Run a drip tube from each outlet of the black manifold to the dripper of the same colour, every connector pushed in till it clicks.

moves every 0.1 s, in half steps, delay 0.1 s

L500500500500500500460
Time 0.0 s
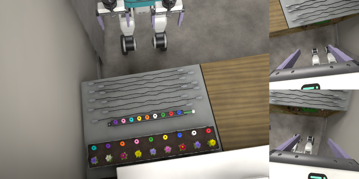C569 R456759437500600500400500492128e391704472 L525761437500600500400500492128e588705478

L505500496502504499460
L513500490504508499460
L523504482509514494460
L533506476512520491460
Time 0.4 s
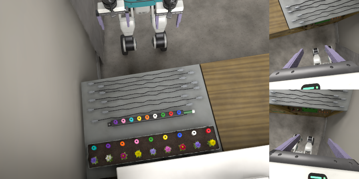C569 R456759437500600500400500492128e391704472 L527761436501600502400501496089e588705477

L536508473513526490460
L536508473515528490460
L535512473515528490500e471506481
L533514474513526488500e469496487
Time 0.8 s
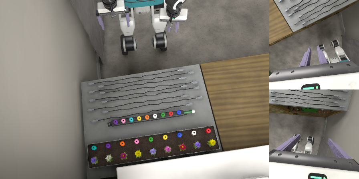C569 R456759437500600500400500492128e391704472 L535763430509599512402507516027e584708473

L533512476513526488500e466492490
L532512478515528490500e463492489
L529514480513526490500e464494491
L523514482510522492500e469494493
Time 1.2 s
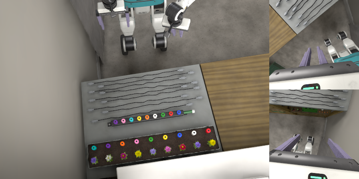C569 R456759437500600500400500492128e391703472 L542766425520596520408512536027e576708470

L516510487506516493500e476496494
L512506491505510496500
hold
hold
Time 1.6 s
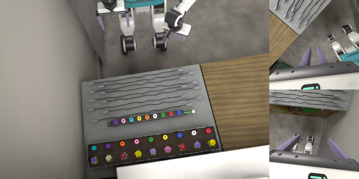C569 R456759437500600500400500492128e391704472 L545768423526594523412513546027e571707469

hold
B501500501
B510500510
B525501526
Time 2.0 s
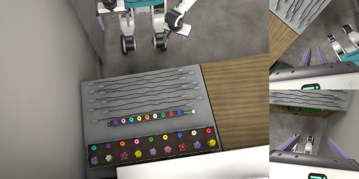C569 R457759437501600500400501492128e391704472 L546768422526594523412513546027e571707469

L505504496 B540501542
R504504494 B550502552
B554503556
R502500499 B552503554
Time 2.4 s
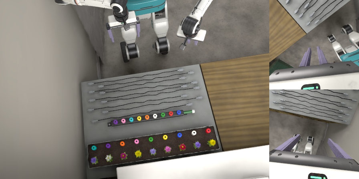C569 R473759416501600500402501479128e401704447 L564768413523594526407513534027e581707463

B544502546
B530501532
B514500515
R496496506 L494496502
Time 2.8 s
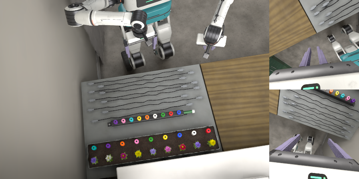C569 R492759397500600501406500467128e419704416 L582769406519594529403513522027e594707457

R495498504
hold
hold
hold
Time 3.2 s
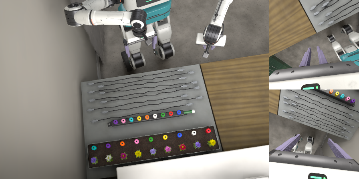C569 R491759398500600500406500467128e419704415 L581768406519594529403513523027e594707457

hold
hold
R503500503
R514498507504504494500
R529496519508508488500
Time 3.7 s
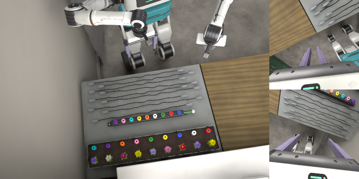C569 R492759398501600501405501467128e419704415 L581768406519594529403513523027e594707457

R546492529512512480500e501496502
R564486541517518474500e500492506
R579474552524524469500e501494504
R594462562532530466500e503496501
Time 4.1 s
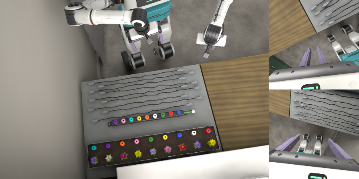C569 R503756406517598510404519480128e419703415 L581768406519594529403513523027e594708457

R605446568540536460500e503494501
R611426572550542458500e500494504
R614402571558546457500e501496504
R616380564567550458500e501496504
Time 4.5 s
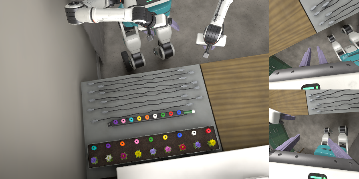C569 R526743420549582530413546517128e420701416 L581768406519594529403513523027e594707457

R611358551579554460500e501494504
R601342533588554463500e501494504
R588332510596554466500e501496502
R573330484604552469500e501496502
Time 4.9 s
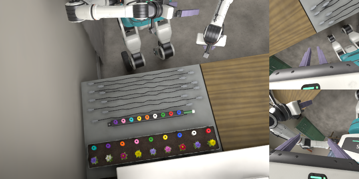C569 R549712430582541541444537574128e421699417 L581768406519594529403513523027e594708457

R558336457609550471500e501494504
R544352431613548474500e501496504
R529374411616544477500e503496501
R512400396616542477500e503496501
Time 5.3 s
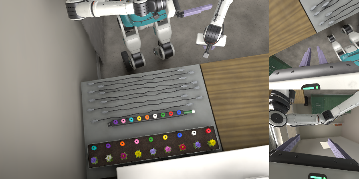C569 R560679419598497521479471593128e422697418 L581768406519594529403513523027e594708457

R501430390612540479500
R492460389607536483500
R487486393601532483500
R482508406593530484500
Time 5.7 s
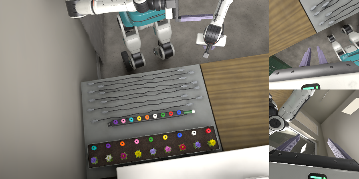C569 R560665396597482483491411545128e423695420 L581768406519594529403513523027e594707457

R479526420584528488500
R478534434574526490500e503490507
R479538448564522492500
R480540461553520494500
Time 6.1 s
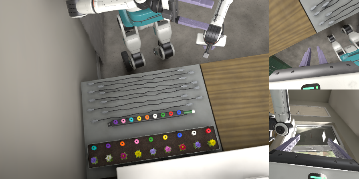C569 R556671379589493456486402488128e423695420 L581768406519594529403513523027e594707457

R483534473543516496500
R489526483532512498500
R492516490519508499500
R497508497
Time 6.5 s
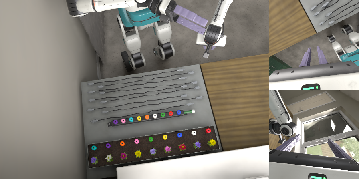C569 R553678374584505446480410461128e424694420 L581768406519594529403513523027e594707457

hold
hold
B501500499
B511500493
R499500498 B526500484
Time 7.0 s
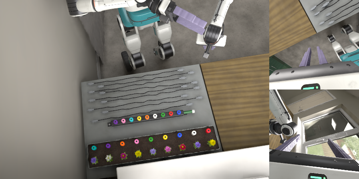C569 R552679374583506445480410460128e424694420 L581768405519594529404513523027e594707457

B540499476
R500506489 L500504494 B545499473
B540499476
B526500484
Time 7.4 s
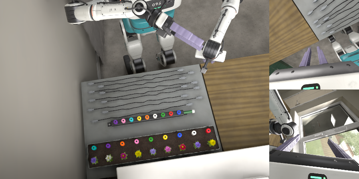C569 R547679353579506439477411462128e423694411 L578768383521594527405513530027e595707437

R500496506 B509500491
R501496508 B501500486
L500498504 B501499470
R495500498 B505499453
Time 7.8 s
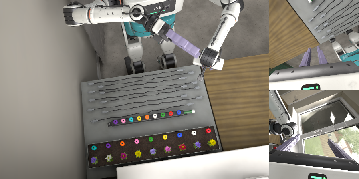C569 R543679348577505436475410463128e421694408 L575768376523594526407513534027e594707426

L496502495 B508500441
R497500499 B509500437
B509500440
B507500449
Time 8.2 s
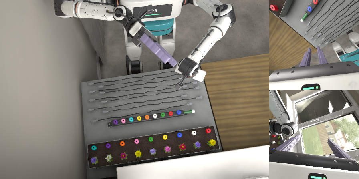C569 R517679339564506423469410468128e409694420 L554768362527594522414513550027e583708409

B505500462
L503500501 B503500480
R503500501
R506500500 L504500500
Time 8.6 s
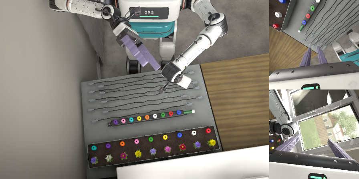C569 R503679337556505418466411471128e403694429 L542768356529594519420513558027e574708398

R504500500
hold
hold
hold
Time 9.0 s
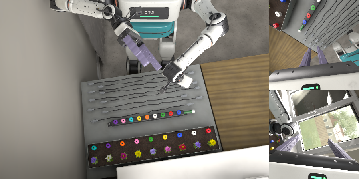C569 R504679337557506418466410471128e403694429 L543768356529594519419513557027e575707398

hold
R500502500 L500502500
R500512500e500512500 L500512500e500512500
R500528500e500528500 L500528500e500528500
R499540498e500540500 L500538500e500540500
R499538498e500540500 L500538500e500540500
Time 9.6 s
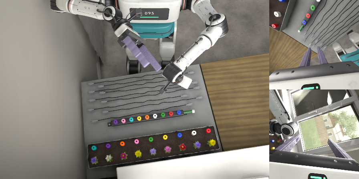C569 R504682337557506418466410471128e403697429 L543771356529594519419513558027e575710398

R500526500e501528502 L500526500e500528500
Re501510502 L500510500
hold
hold
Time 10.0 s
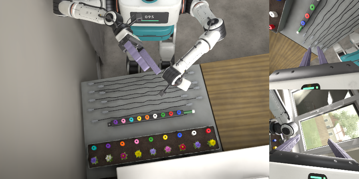C569 R504688337557505418466411471128e403703429 L543777356529594519419513558027e575716398

hold
R483504496504502505460 L503502497502502499500
R465506493509504512460 L506502493503506497500
R444514490514508518460 L509502490505510496500
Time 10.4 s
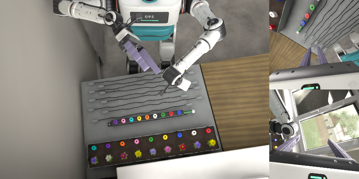C569 R503688337556507418467410470128e403703429 L543777355529594519420513558027e574716398

R430528487519510525500 L513502488507512495500
R428540486520510529460 L514502486506514493500
R430548487522510528460 L514504486506514493500
R433556488523510530460 L513504488506514493500
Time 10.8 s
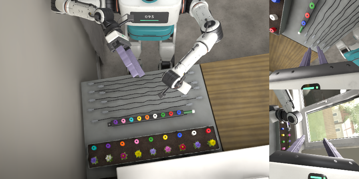C569 R489693334548526416481410461073e400702432 L546777353534592521425513565027e571718396

R435558487523510530475e505494502 L513504488506514493500
R437562487522510528500 L513506488508516493500
R438564486520512529500 L513506488508516493500
R440568485521512530500 L510506487506514493500
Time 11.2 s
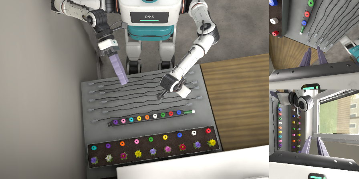C569 R475706331534549420496415447027e401702432 L548778350541589521434513574027e567721395

R441568487523512530500 L510508487506514493500e480504499
R444570488522510528500 L511510489506514493500e480502499
R443572486520510529500 L511510489506514493500
R443574486520512529500e521498483 L509512490506514493500
